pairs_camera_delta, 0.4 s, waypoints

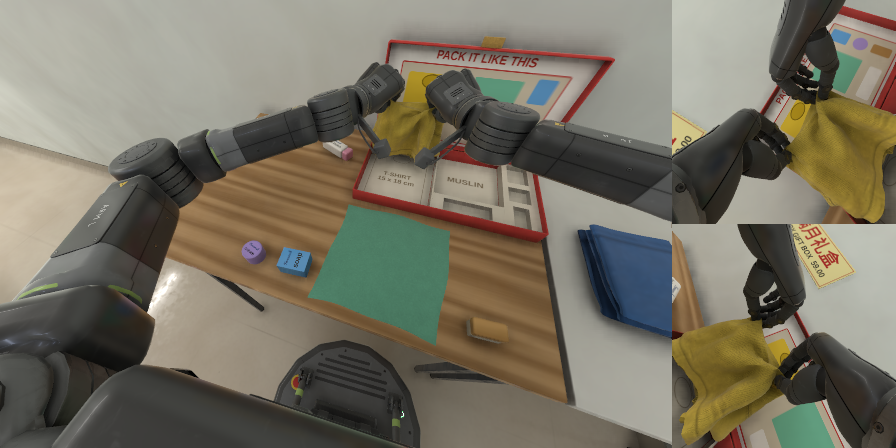R 226 -259 506, 26 -22 94, -47 -88 -7, 0, tips 16 44 122, 18 58 126, 5 57 125, -13 51 122, -28 52 109. L 123 -288 530, 27 -22 94, -65 67 34, 0, tips 15 -46 121, 20 -60 126, 4 -55 124, -12 -52 122, -28 -54 109. Base. Camera 455, -4 -55 -83

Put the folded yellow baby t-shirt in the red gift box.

R: position x=+0 y=+6 z=+8 rotation rx=+0.4 ry=+0.0 rz=+0.0 thumb thumb_x=+2 thumb_y=+23 thumb_z=-12 index index_x=+2 index_y=-19 index_z=-8 middle middle_x=+0 middle_y=-9 middle_z=-4 ring ring_x=+0 ring_y=+0 ring_z=+0 little little_x=+0 little_y=+0 little_z=+0 | L: position x=+0 y=+7 z=+9 rotation rx=+0.4 ry=+0.0 rz=+0.0 thumb thumb_x=+4 thumb_y=-20 thumb_z=-10 index index_x=+0 index_y=+19 index_z=-8 middle middle_x=+0 middle_y=+6 middle_z=-3 ring ring_x=+0 ring_y=+0 ring_z=+0 little little_x=+0 little_y=+0 little_z=+0 | base forward=+0 left=+0 turn_left=+0.0
